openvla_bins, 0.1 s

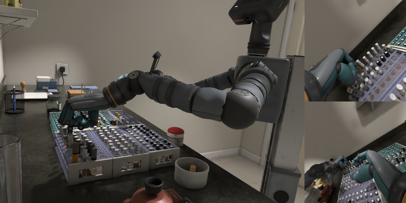R -84 -41 838, -1 47 -88, -98 -17 -7, 26, tips 15 27 125, 24 67 125, 7 67 125, -10 40 66, -22 39 59. L -216 82 644, -43 90 13, 89 39 22, 0, tips 21 -44 81, 17 -48 124, 6 -43 74, -10 -40 66, -22 -39 60. Camera 332, 8 -98 -20

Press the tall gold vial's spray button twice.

128 128 128 128 128 128 69 128 128 128 128 128 128 128 128 128 128 128 128 128 128 128 128 130 128 128 128 128 0 128 128 128 128 128 128 128 128 128 128 128 128 128 128 128
